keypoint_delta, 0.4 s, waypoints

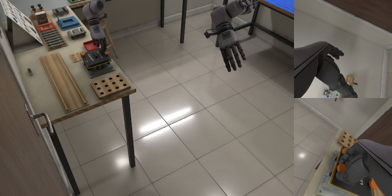R -285 880 1381, 0 100 1, 39 1 -92, 19, tips 15 30 124, 22 64 126, 5 64 125, -11 40 59, -27 38 54. L 334 659 887, 39 78 -49, 32 39 87, 96, tips 15 12 123, 26 -105 124, 5 -106 125, -16 -106 122, -40 -102 103. Base. Camera 1778, -1 69 73, 100 2 0

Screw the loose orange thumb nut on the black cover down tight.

R501500502519500486479499510t502509498i499493498m500494498r500501498l500501498 L500500500500501500500501500 B500500500
